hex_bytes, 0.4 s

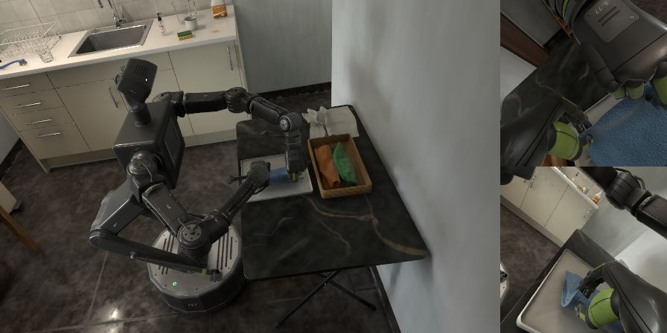R -108 964 992, 0 97 24, -3 -24 97, 9, tips 14 37 123, 23 61 125, 6 61 125, -10 43 56, -22 42 51. L 25 965 1003, -2 97 25, -4 -25 97, 6, tips 17 -37 124, 23 -58 125, 6 -58 125, -10 -42 56, -22 -42 51. Base. Camera 1029, -10 66 74, 99 15 0

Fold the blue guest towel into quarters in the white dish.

8106FC8937358037F8FFF8008008008008008008008008008008008008008008008086FD88873D7F67FFFFF800800800800800800800800800800800800800800800800800800
